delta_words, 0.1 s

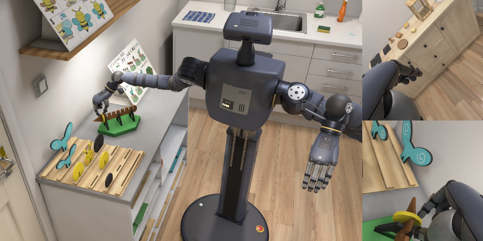R -417 1110 1541, -6 100 -6, -89 -9 -45, 4, tips 15 33 124, 16 61 126, 7 43 67, -10 41 60, -22 39 54. L 411 766 761, 0 100 0, 46 0 89, 96, tips 15 12 123, 21 -106 124, 4 -106 125, -13 -107 122, -28 -104 102. Base. Camera 1223, 1 60 80, 100 -2 0

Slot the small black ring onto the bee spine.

R up 7 open 1t500500500i500500500m500500506r500499504l501500504 L right 0 B500500500
